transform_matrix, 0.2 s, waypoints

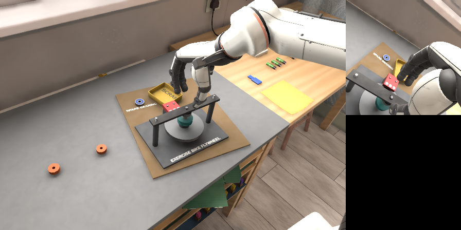R 566 141 174, 1 1 -100, 100 4 1, 52, tips 21 30 176, 34 103 178, 9 103 178, -14 57 94, -30 55 85. Base. Camera 125 488 641, 59 -40 -70, -50 -86 7
matrix: -0.044 0.999 0.007 0.566 0.999 0.044 0.005 0.141 0.005 0.007 -1.000 0.174; gripper: 0.052; thumb: 0.021 0.030 0.176; index: 0.034 0.103 0.178; middle: 0.009 0.103 0.178; ring: -0.014 0.057 0.094; little: -0.030 0.055 0.085
base: 0.000 0.000 0.000

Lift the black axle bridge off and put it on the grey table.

matrix: -0.044 0.999 0.007 0.566 0.999 0.044 0.005 0.141 0.005 0.007 -1.000 0.157; gripper: 0.043; thumb: 0.021 0.034 0.176; index: 0.034 0.098 0.178; middle: 0.009 0.098 0.178; little: -0.029 0.056 0.085
base: 0.000 0.001 0.000
